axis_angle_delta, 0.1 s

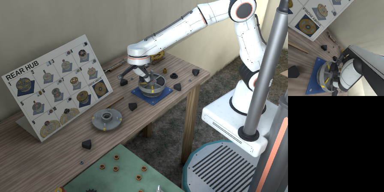R 439 324 101, -7 -43 -90, 97 -23 3, 10, tips 24 44 154, 25 88 156, 9 64 89, -15 61 79, -31 59 72. Base. Camera -482 1052 957, 61 -47 -64, -62 -78 -1

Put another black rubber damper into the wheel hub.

position: 0.0 0.0 -0.7; rotation: -0.69 -0.73 0.02 0.3; gripper: 0.0; thumb: 0.1 0.7 -0.2; index: 0.1 -0.6 -0.3; middle: 0.0 0.0 0.0; ring: 0.0 0.0 0.0; little: 0.1 0.0 0.1
